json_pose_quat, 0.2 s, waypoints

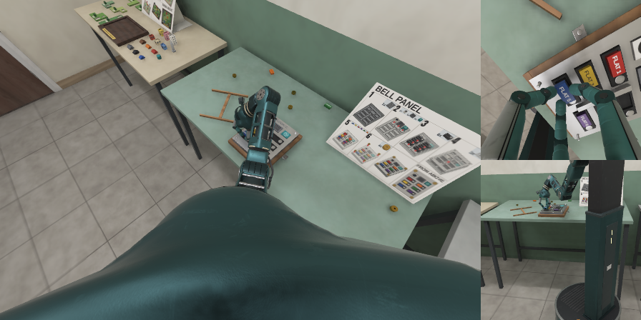R 565 -87 922, 1 0 -100, -39 -92 -1, 22, tips 0 -16 152, 21 12 153, -14 8 153. Base. Head -7 62. Camera 94 -8 1571, 47 -5 -88, -12 -99 0
{"arm": {"position": [0.565, -0.087, 0.922], "rotation": [0.003, -0.980, 0.200, -0.005], "gripper": 0.022, "thumb": [0.000, -0.016, 0.152], "index": [0.021, 0.012, 0.153], "middle": [-0.014, 0.008, 0.153]}, "base": [0.000, 0.000, 0.000], "head": [-0.117, 1.083]}

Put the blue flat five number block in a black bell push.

{"arm": {"position": [0.563, -0.087, 0.908], "rotation": [0.005, -0.980, 0.200, -0.007], "gripper": 0.008, "thumb": [0.000, -0.014, 0.151], "index": [0.008, 0.005, 0.147], "middle": [-0.012, 0.007, 0.152]}}
